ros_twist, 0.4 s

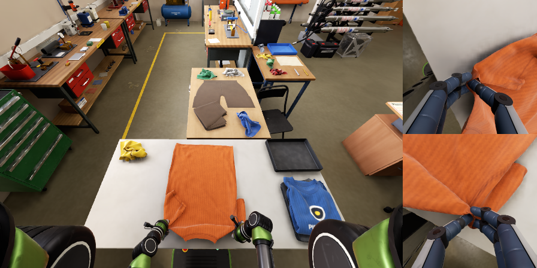R 216 -192 70, 21 1 -98, 62 -77 13, 0, tips 0 -3 144, 12 8 145, -12 6 146. L 217 195 70, 14 0 -99, 92 -38 13, 0, tips 0 4 145, 12 -5 147, -12 -4 146. Base. Head 0 52. Camera 105 0 1043, 62 0 -78, 0 -100 0

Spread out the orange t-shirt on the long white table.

right_twist: {linear: {x: -0.077, y: 0.000, z: -0.057}, angular: {x: 0.01, y: 0.12, z: -0.01}}
right_gripper: {position: 0.000}
right_thumb: {thumb_x: 0.000, thumb_y: 0.000, thumb_z: 0.000}
right_index: {index_x: 0.000, index_y: 0.000, index_z: 0.000}
right_middle: {middle_x: 0.000, middle_y: 0.000, middle_z: 0.000}
left_twist: {linear: {x: -0.076, y: 0.001, z: -0.057}, angular: {x: 0.00, y: 0.12, z: 0.00}}
left_gripper: {position: 0.000}
left_thumb: {thumb_x: 0.000, thumb_y: 0.000, thumb_z: 0.000}
left_index: {index_x: 0.000, index_y: 0.000, index_z: 0.000}
left_middle: {middle_x: 0.000, middle_y: 0.000, middle_z: 0.000}
cmd_vel: {linear: {x: 0.000, y: 0.000}, angular: {z: 0.000}}
head: {pan: 0.00, tilt: 0.00}
